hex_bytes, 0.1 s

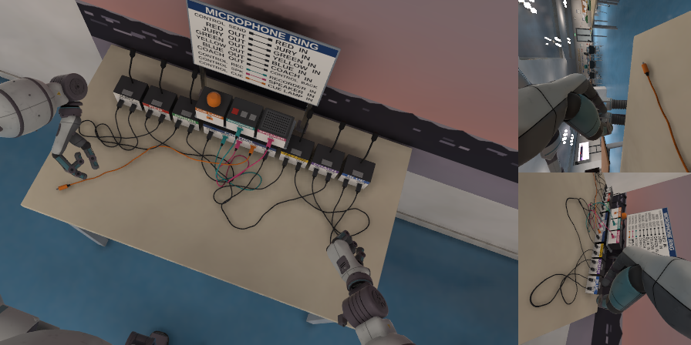R 361 1263 235, 54 70 46, -65 0 76, 11, tips 21 35 153, 23 80 155, 9 54 92. L -441 1338 476, 58 58 -57, 65 9 75, 11, tips 21 -36 153, 23 -81 155, 9 -54 92. Base. Camera 1477, 7 94 34, 100 -7 0

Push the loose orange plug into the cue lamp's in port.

800800800800800800E888008008008008008008008008008237E57F98C5812888E71800800800800800800800800800800800800
